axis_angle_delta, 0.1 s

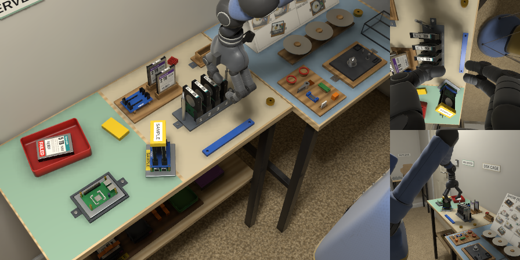R 592 136 178, 1 0 -100, -100 -8 -1, 37, tips 0 -31 158, 15 29 161, -15 29 160. Camera -95 732 1170, 50 -36 -79, -58 -81 0

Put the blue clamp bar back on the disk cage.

position: -3.1 0.5 -3.4; rotation: 0.03 1.00 0.05 0.6; gripper: 3.2; thumb: 0.0 -0.1 0.3; index: 0.0 -0.7 -0.2; middle: 0.0 -0.7 -0.2
